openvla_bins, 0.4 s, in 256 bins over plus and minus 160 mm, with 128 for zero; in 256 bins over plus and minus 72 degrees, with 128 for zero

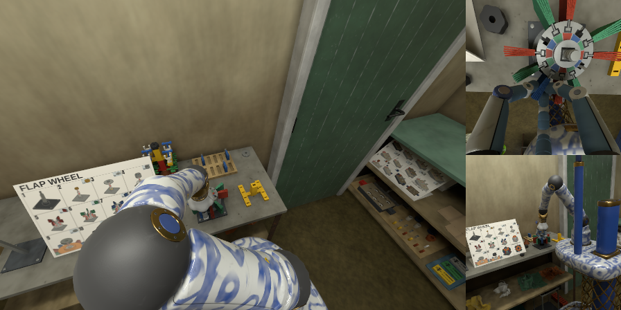R -113 213 700, -3 59 80, 98 17 -9, 8, tips 0 -17 146, 8 5 144, -8 5 144. Base. Camera 748, 0 -70 -72

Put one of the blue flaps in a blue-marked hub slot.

128 130 130 128 127 127 0 128 128 128 128 128 128 128 128 128 128 128 128
